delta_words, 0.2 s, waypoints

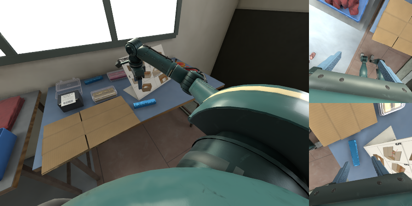R -97 361 560, -3 99 15, -42 -15 90, 65. L -502 230 50, 0 100 0, 73 0 68, 110. Base. Head -43 43. Camera 538, 0 68 73, 100 0 0

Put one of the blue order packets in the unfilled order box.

R right 23 down 46 near 3 tipnear 7 cw 6 tipright 1 L right 0
